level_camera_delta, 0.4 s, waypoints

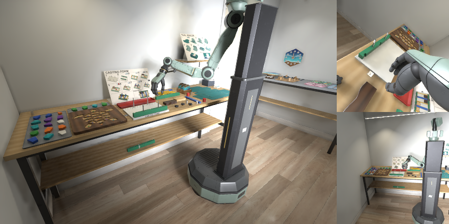R -72 377 1298, 6 100 5, -76 8 -65, 38, tips 20 27 148, 30 84 150, 8 85 150, -13 48 80. Base. Camera 488, 1 39 92, 100 -1 0

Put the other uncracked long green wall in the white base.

R512509556505450496500t500499500i500499500m500501500r500500500 B500500500
